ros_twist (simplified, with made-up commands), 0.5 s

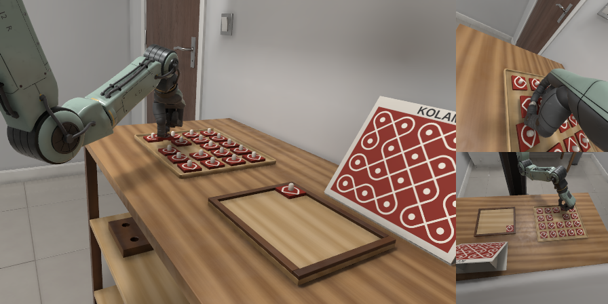R 589 245 39, 0 0 -100, 74 67 0, 0, tips 22 42 128, 24 68 130, 8 54 76, -14 50 68. Base. Camera 13 -619 340, 66 68 -31, 73 -68 7

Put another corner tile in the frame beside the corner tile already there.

twist: {linear: {x: 0.012, y: -0.197, z: 0.081}, angular: {x: -0.01, y: -0.01, z: -0.66}}
gripper: {position: 0.000}
thumb: {thumb_x: 0.000, thumb_y: 0.000, thumb_z: 0.000}
index: {index_x: 0.000, index_y: 0.000, index_z: 0.000}
middle: {middle_x: 0.000, middle_y: 0.000, middle_z: 0.000}
ring: {ring_x: 0.000, ring_y: 0.000, ring_z: 0.000}
cmd_vel: {linear: {x: 0.000, y: 0.000}, angular: {z: 0.000}}
